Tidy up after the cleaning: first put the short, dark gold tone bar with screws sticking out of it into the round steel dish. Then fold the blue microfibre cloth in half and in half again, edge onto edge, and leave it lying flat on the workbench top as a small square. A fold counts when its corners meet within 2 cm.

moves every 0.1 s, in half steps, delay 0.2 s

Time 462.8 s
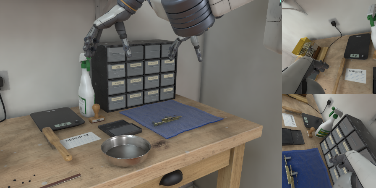C516 R544538517500600501402500521096t515488623i521606624m504606625r487607622l472604602e600432520 L474524443500600500598500479096t515512623i521394624m504394625r487393622l472396602e519494375

hold
R500506500 L500506500
R500520500e500520500 L500520500e500518500
R500536500e500536500 L500536500e500536500
R500544500e500544500 L500544500e500544500
R500544500e499544501 L500542500e500542500
R500538500e501538499 L500538500e500540500
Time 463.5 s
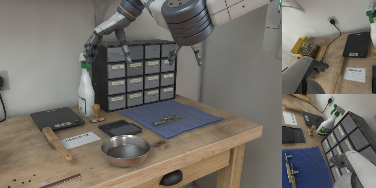C516 R544544517500600501402500521096t515488623i521606624m504606625r487607622l472604602e600437520 L474530443500600500598500479096t515512623i521394624m504394625r487393622l472396602e519498375

R500524500e501524496 L500526500e499530501
hold
hold
hold
hold
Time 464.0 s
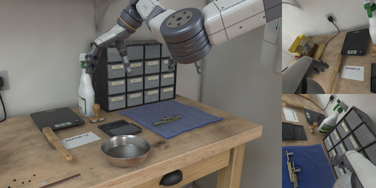C516 R544551517500600501402500521096t515488623i521606624m504606625r487607622l472604602e600444520 L474536443500600500598500479096t515512623i521394624m504394625r487393622l472396602e519507375

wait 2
Ri501500500r500494501l500499500
Ri502500500m501500500r500467498l502482507
Rm502500500r502438474l505451500
Rm502500500r502445453l507438474
Ri501500500r503469452l505456455
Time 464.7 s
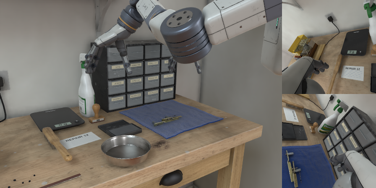C516 R544551517500600501402500521096t515488623i522605624m504606625r487585622l473594607e600444520 L474536443500600500598500479096t515512623i521394624m504394625r487393622l472396602e519507375

Rl503484459
Rl500499479
hold
R499502499t500510501i500486501m500489500r500501496l501500498
R496506493t500512501i500485501m500488500
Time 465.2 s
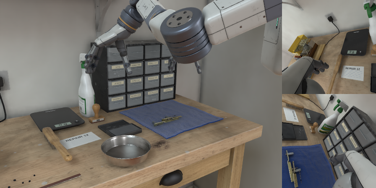C516 R544551517500600501402500521096t515488623i524605624m506606625r490539570l478539561e600444520 L474536443500600500598500479096t515512623i521394624m504394625r487393622l472396602e519507375

R494508489t500513501i500487500m500488500
R495508486t500512500i500489500m500488500
R496506487t500513500i500488500m500488500
Rt500512500i500489500m500488500
Rt500504500i500495500m500495500
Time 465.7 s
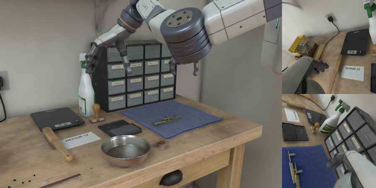C516 R543552515500600501402500521072t515503624i524588625m506592625r490540567l479539560e598445520 L474536443500600500598500479096t515512623i521394624m504394625r487393622l472396602e519507375

Rt500503500i500498500m500495500
Rt500503500i500499500m500496500
hold
Rt500505500i500497500m500497500r500500499l500500499
R497502500t500502500i500499500m500499500
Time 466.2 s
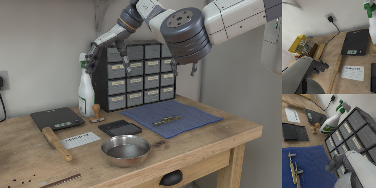C516 R542552514500600501402500521049t515514624i524578625m506578625r490540567l479539560e597446520 L474536443500600500598500479096t515512623i521394624m504394625r487393622l472396602e519507375

R494502500501502504500i500501500
R490504501501504507500i500501500
R486506503501506510500i500501500
R483508503501508513500e520536514
R477508503501508516500e527544516
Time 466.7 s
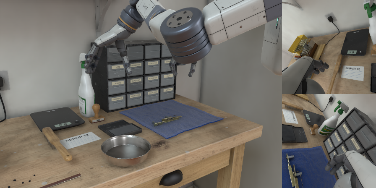C516 R541553515496600501403496523045t515517624i524577625m506577625r490540566l479539559e598448521 L474536443500600500598500479096t515512623i521394624m504394625r487393622l472396602e519507375

R476510504503512517500e528552517
R477512503503514517500e527558516
R476514501503516517500e525564514
R476516501504518518500e525570512
R476516501504520516500e525580506
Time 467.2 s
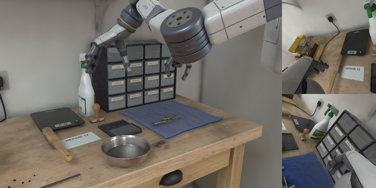C516 R534556515482598504407482532045t515517624i524577625m506577625r490540566l479539559e604460525 L474536443500600500598500479096t515512623i521394624m504394625r487393622l472396602e519507375

R477518497504522513500
R480522491503524511500
R485526487500526508500
R485526481500526506500
R488528476499526501500
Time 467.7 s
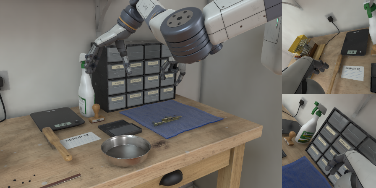C516 R528561515471595512419469550045t515517624i524577625m506577625r490540566l479539559e609482527 L474536443500600500598500479096t515512623i521394624m504394625r487393622l472396602e519506375

R490528467497524497500
R493528462494522494500e495588463
R493528456493520493500e492586457
R496526450493518490500e485578453
R496522445492516489500e481570452
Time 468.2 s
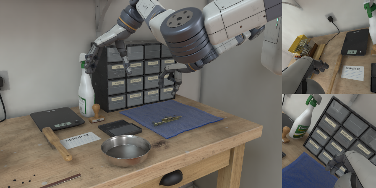C516 R525569507476596515432472568045t515517624i524577625m506577625r490540566l479539559e609507519 L474536443500600500598500479096t515512623i521394624m504394625r487393622l472396602e519507375

R498520443490514487500e479562450
R498516443489510486500e478554452
R498512443489508486500e478546454
R499508448490506487500e479538459
R499506450490504490500e482532462
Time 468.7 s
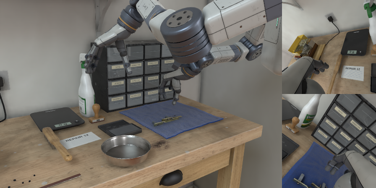C516 R525574491489599509439487578045t515517624i524577625m506577625r490540566l479539559e604525506 L474536443500600500598500479096t515512623i521394624m504394625r487393622l472396602e519507375

R500504458492502491500e485526464
R502502465494500491500e488518473
R502500473494500494500e489512480
R500500483496500496500e492508486
R499498493
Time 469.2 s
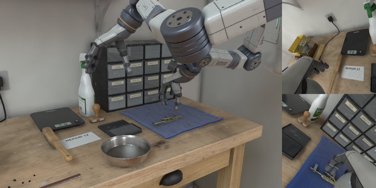C516 R526576479499600502441498581045t515517624i524577625m506577625r490540566l479539559e599534496 L474536443500600500598500479096t515512623i521394624m504394625r487393622l472396602e519507375

hold
R500500500
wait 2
R487512513500502500500
R474524528500504500500
R461534543500506500500
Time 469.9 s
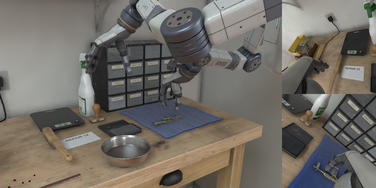C516 R526576478500600500441500581045t515517624i524577625m506577625r490540566l479539559e598535494 L474536443500600500598500479096t515512623i521394624m504394625r487393622l472396602e519507375

R456538549500506500500
R461532543500506500500
R471524531
R484512515
hold
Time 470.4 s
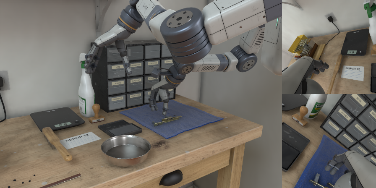C516 R515585489501600500445500584045t515517624i524577625m506577625r490540566l479539559e593535494 L474536443500600500598500479096t515512623i521394624m504394625r487393622l472396602e519507375

R500500500
hold
R501504501
R500516500
R500530500
R500536500
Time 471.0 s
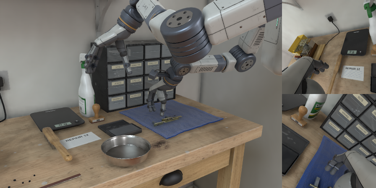C516 R514586490500600500445500584045t515517624i524577625m506577625r490540566l479539559e592534494 L474536443500600500598500479096t515512623i521394624m504394625r487393622l472396602e519507375

R500536500
R500530500
R500528500
R500524500
R500522500
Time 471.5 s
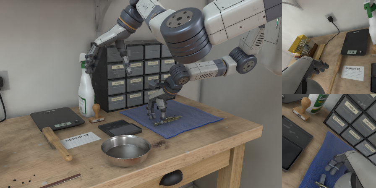C516 R514595490500600500445500584045t515517624i524577625m506577625r490540566l479539559e592536492 L474536443500600500598500479096t515512623i521394624m504394625r487393622l472396602e519507375

R500514500
Rm501502500
hold
R501512499499498499500m501502501
hold
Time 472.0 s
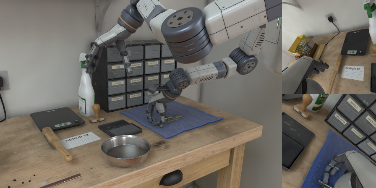C516 R514598490500600501445499584045t515516624i523576625m506576625r490540566l479539559e592536490 L474536443500600500598501479096t515512623i521394624m504394625r487393622l472396602e519507375

Ri501502500m500502501
Rt501501500m500503501
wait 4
Rm501504502
Rt502501500
Ri501502501
hold
R501510499
R501502499t501502500e499496507
R500496497i500502500m500505501
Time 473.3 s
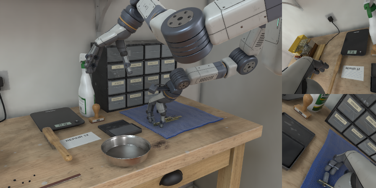C516 R514598490499600501445499583045t515516624i524577626m507577625r490540566l479539559e592536491 L474536443500600500598501479096t515512623i521394624m504394625r487393622l472396602e519507375

R499496499m500504501
Rt500499501
R500498500t500499500i500499499
Rm499500500
Rt500505500i500495500m500494500
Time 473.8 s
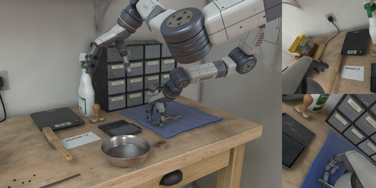C516 R514597490500600500445500583047t516517625i524579626m507580626r490540566l479539559e592536491 L474536443500600500598500479096t515512623i521394624m504394625r487393622l472396602e519507375

Rm500493499
Ri500496500m500493499
Rt499504500i500495500m500493499
Rt499504500i500495500m500494500
Rt500505500i500495500m500494500
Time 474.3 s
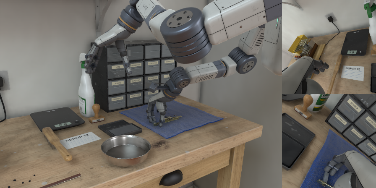C516 R514597490500600500445500583037t516522625i524574625m506573626r490540566l479539559e592536492 L474536443500600500598500479096t515512623i521394624m504394625r487393622l472396602e519507375

Rt500505500i500495500m500494500
Rt500500499i500499500m500494500
Rm500494500
Rm500494500
Rm500494499
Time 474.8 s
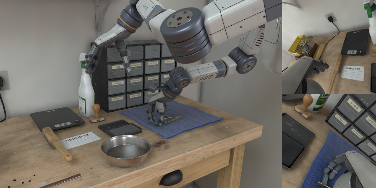C516 R514597490500600500445500583027t515525625i524570626m506565626r490540566l479539559e592536492 L474536443500600500598500479096t515512623i521394624m504394625r487393622l472396602e519507375

Rt500499501m500494500
Rm500494500
Rm500495500
Rm500494500
Rm500494500
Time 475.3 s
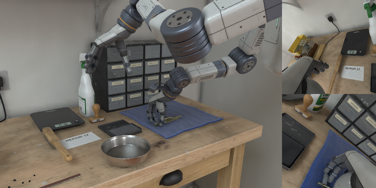C516 R514597490500600500445500583024t515523625i524569626m506555626r490540566l479539559e592536492 L474536443500600500598500479096t515512623i521394624m504394625r487393622l472396602e519507375

Rm500494500
Rt501511498i499495499m499496498
Rt502522495i498490498m499493495r500500497l500501498
Rt502524493i498489497m499492494l501500497
Ri499488497r500500497l501501497
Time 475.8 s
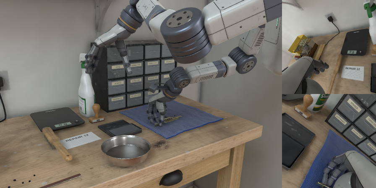C516 R514597490500600500445500583019t515524625i524569625m506548626r490540566l479539559e592536492 L474536443500600500598500479096t515512623i521394624m504394625r487393622l472396602e519507375

Rt503525492i499485496m499492495r500500497l501501498
Rt503528490i498483495m498490494r500500497l501501498
Rt504531488i497481495m498488493r500500497l500500498
Rt504532487r500500497l500500498
R500498500t504533486i497480494m498487492l500500498 L500498497
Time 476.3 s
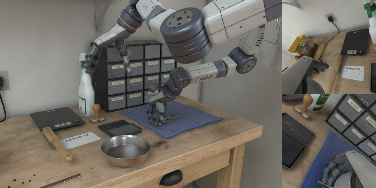C516 R514597490500600500445500583014t515528624i525569626m507547624r490540561l479540555e592536492 L474536443500600500598500479096t515512623i521394624m504394625r487393622l472396602e519507375

R500484497t504534486i497479494m498486492r500501497l500501498 L497496483
R500470494l500501498 L495492463
R503466483 L492488443
R506472466500502500500r500501499l500501499 L491484431
R511484439t505538483i497477492m497485489 L491484428
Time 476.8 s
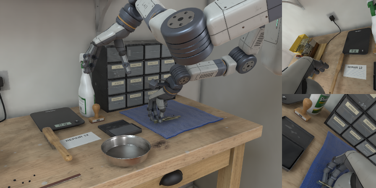C516 R514593489500600500445500583014t514529624i524569626m507547625r490541557l478541552e592536492 L473535438500600500598501479096t515512623i521394624m504394625r487393622l472396602e519507372

R514492420500502500500t506541480i497475491m497483488r500501499 L491484428
R518496407t506542480r500501499 L491484428
R518496398500504500500e488518445 L490482426
R520498397r499501499e485516442 L491482428
R517498400500502500500 L491484428
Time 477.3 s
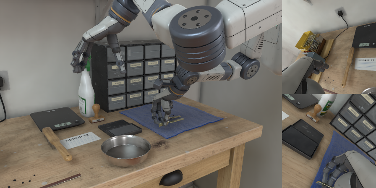C516 R518589469500600500446500584014t513529624i525568626m506546624r490542556l478542551e592539483 L471530418499600500598501479096t515512623i521394624m504394625r487393622l472396602e521507355

R517500411499502499500 L491484428
R515502424499502499500 L491484428e518480444
R509508446 L489484429
R506516466 L490482426
R503524486 L491484431
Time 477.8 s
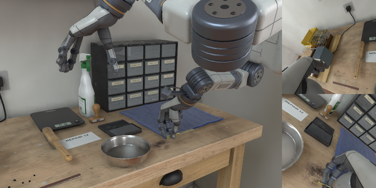C516 R522589445500600500448500586013t513529624i525568626m506546624r489543556l478542551e589543468 L468526398499600500598501479096t515512623i521394624m504394625r487393622l472396602e525503340

R501528496 L491486433
R500528500t508542479 L492488443
R500526500 L495490458
R500516500 L496494479
hold
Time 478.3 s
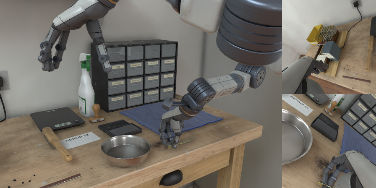C516 R523596442500600500448500586013t513529624i525568626m506546624r489543556l478542551e589543464 L466522382499600500598501479096t515512623i521394624m504394625r487393622l472396602e531499328

L500500500
hold
Rt506532487i496481494m498487492
Rt502512497i499493498m499495497
Rt500499500i500501500m500501500
Rt499497500i501503500m500503500
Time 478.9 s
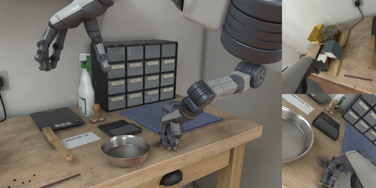C516 R523598442500600500448500586014t514529624i525569626m506546624r489543556l478542551e589543463 L466521379499600500598501479096t515512623i521394624m504394625r487393622l472396602e532498326

Rt500496500i500505500m500505500
Rt501489499i500513499m501526501r500500503l500498504
Rt501492500i499509500m500523500r500499503l500499503
Rt501497500i499502500m500519500r501498507l501498506
Ri499493500m500506500r500499503l501500503
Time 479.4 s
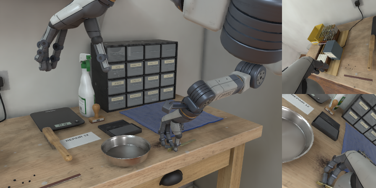C516 R523598442500600500448500586028t514523624i525576626m506555625r489543556l478541552e589543463 L466521379499600500598501479096t515512623i521394624m504394625r487393622l472396602e532498326

Rl500500503
Rt500501500r500500502l500500502
hold
hold
Rr500500502l501500501
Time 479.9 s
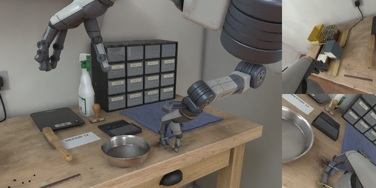C516 R523598442500600500448500586039t515520624i524574626m506574625r490541562l478540557e589543463 L466521379499600500598501479096t515512623i521394624m504394625r487393622l472396602e532498326

Rr500500502
hold
Rr500499501l500499501
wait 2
R500486500
R500472500
R500460500
R500458500e493498507
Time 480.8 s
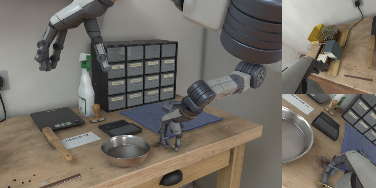C516 R523596442500600500448500586039t515520624i524574626m506574625r490540566l478539560e589543463 L466521379499600500598501479096t515512623i521394624m504394625r487393622l472396602e532498326

R500472500
hold
hold
hold
R498496516t500511500i500494500m500495500
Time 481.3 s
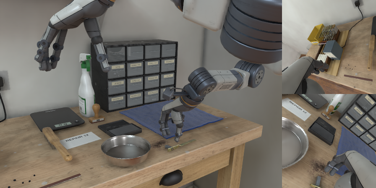C516 R523589442500600500448500586039t515520624i524574626m506574625r490540566l478539560e588543465 L466521379499600500598501479096t515512623i521394624m504394625r487393622l472396602e532498326

R498492535
R501488558500498500500t500505500i500494500m500494500
R501486572500496500500t500503500i500494500m500494500
R500488586500496500500t500499500i500499500m500499500
R500494592500496500500t501510497i499495498m500496498r500501499l501500499e522484571
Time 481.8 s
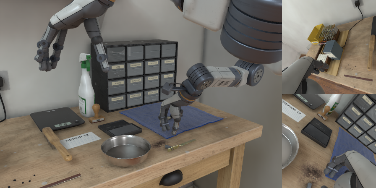C516 R523586451500600500448500585024t515528624i524567626m506568626r490540566l478539560e590543470 L466521379499600500598501479096t515512623i521394624m504394625r487393622l472396602e532498326

R500498595500496500500t500501500i500498500m500499500r500500501l501500500e522478574
R500500595500496500500t501508498i499494499m500495499r500500499l500500499e523474567
R500502598501496501500t501514496i499492498m499492498r500500497l500500498e525472563
R500504595501496501500t500497501i500501500m500500501r500500501l500501500e523470558
R502504585500496500500m500503501r500500502l500500501
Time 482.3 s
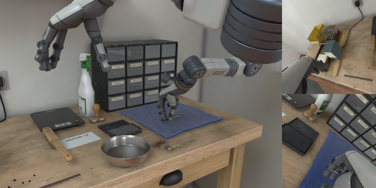C516 R523585477500600499444501583012t515535623i523561625m506562625r490540565l479539559e596538488 L466521379499600500598501479096t515512623i521394624m504394625r487393622l472396602e532498326

R501502575r500500502
R499502559501498499500
R501502541t500499500
R501500521
R500500506
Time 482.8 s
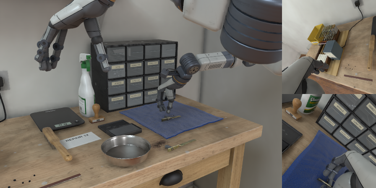C516 R523586496500600499442501581018t515530624i523563625m506564625r490540566l478539560e601530501 L466521379499600500598501479096t515512623i521394624m504394625r487393622l472396602e532498326

hold
hold
R499518499500498500500
R499534499
R500538500
R500532500
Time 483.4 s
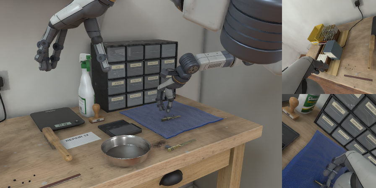C516 R523587499500600500441500581018t515531624i523563625m506564625r490540566l478539560e602530502 L466521379499600500598501479096t515512623i521394624m504394625r487393622l472396602e532498326

R500530500
R500526500
R500516500
hold
hold
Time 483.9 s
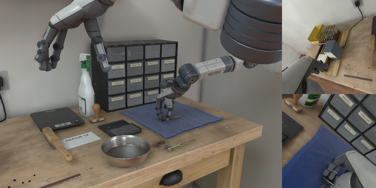C516 R523596499501600500441501581018t515531624i523563625m506564625r490540566l478539560e601532499 L466521379499600500598501479096t515512623i521394624m504394625r487393622l472396602e532498326

hold
Rt500505500i500496500m500495500
hold
Ri500496500m500495500
Rt500504500i500496500m500495500
Rt500504500i500496500m500495500
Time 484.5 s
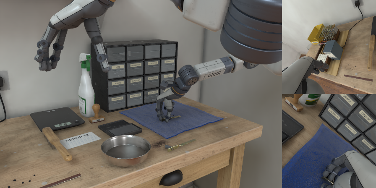C516 R523597499501600500441500581011t515534624i523560625m506560625r490540566l478539560e601532498 L466521379499600500598501479096t515512623i521394624m504394625r487393622l472396602e532498326

Rt500504500i500495500m500495500
Rt500504500i500495500m500495500
Rt499500500i500495500m500500499
Ri500495500
Rt500504499i500498499m500497499
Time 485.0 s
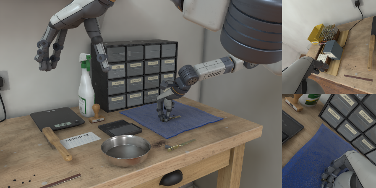C516 R523597499501600500441500581001t515538625i524554626m506554626r490540566l478539560e601532498 L466521379499600500598501479096t515512623i521394624m504394625r487393622l472396602e532498326

Rt501510497i499497498m500494499r500500499l501500499
Rt501515495i498495497m499492498r500500497l501500497
Rt502517494i499495497m499492496
Rr500500497l501500497
Ri499496498m500493497r500500497l501500497
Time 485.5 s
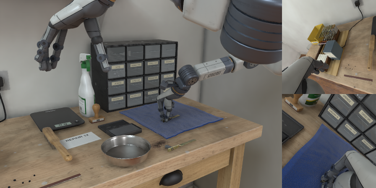C516 R523597499501600500441500581000t514537625i523550625m506552626r490540564l479539558e601532498 L466521379499600500598501479096t515512623i521394624m504394625r487393622l472396602e532498326

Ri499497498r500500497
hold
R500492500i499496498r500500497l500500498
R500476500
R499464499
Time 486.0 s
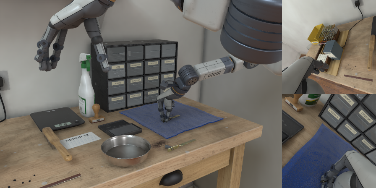C516 R523597499501600500441500581000t514537625i523549625m507552625r491540560l480539554e601532498 L466521379499600500598501479096t515512623i521394624m504394625r487393622l472396602e532498326

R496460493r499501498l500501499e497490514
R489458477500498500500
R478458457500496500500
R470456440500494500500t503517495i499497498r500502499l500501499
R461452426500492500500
